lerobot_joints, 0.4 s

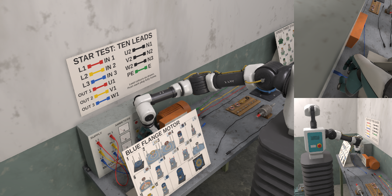R joints 5 68 68 -128 93 -7, 329 -641 113, 41 -33 -85, -89 7 -46, 11, tips 16 28 107, 17 65 108, 7 44 68, -10 42 59, -22 41 54. Torso joints 448. Base. Camera 970 207 1004, -54 -66 -52, -73 68 -9
{"j1.pos": 4.9, "j2.pos": 68.4, "j3.pos": 68.0, "j4.pos": -128.3, "j5.pos": 93.1, "j6.pos": -6.5, "grip.pos": 12, "thumb_x.pos": 16.4, "thumb_y.pos": 28.2, "thumb_z.pos": 106.7, "index_x.pos": 17.4, "index_y.pos": 65.0, "index_z.pos": 108.1, "middle_x.pos": 6.6, "middle_y.pos": 43.7, "middle_z.pos": 67.5, "ring_x.pos": -10.4, "ring_y.pos": 41.6, "ring_z.pos": 58.9, "little_x.pos": -22.1, "little_y.pos": 40.7, "little_z.pos": 53.6, "t1.pos": 448.2, "forward.pos": 0.0, "left.pos": 0.0, "turn_left.pos": 0.0}

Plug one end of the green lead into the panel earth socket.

{"j1.pos": 5.9, "j2.pos": 70.5, "j3.pos": 74.9, "j4.pos": -125.8, "j5.pos": 98.8, "j6.pos": -1.8, "grip.pos": 12, "thumb_x.pos": 17.2, "thumb_y.pos": 28.7, "thumb_z.pos": 107.0, "index_x.pos": 17.0, "index_y.pos": 65.8, "index_z.pos": 108.1, "middle_x.pos": 6.6, "middle_y.pos": 43.7, "middle_z.pos": 73.4, "ring_x.pos": -10.3, "ring_y.pos": 41.0, "ring_z.pos": 64.3, "little_x.pos": -21.2, "little_y.pos": 39.1, "little_z.pos": 58.6, "t1.pos": 448.2, "forward.pos": 0.0, "left.pos": 0.1, "turn_left.pos": 0.0}
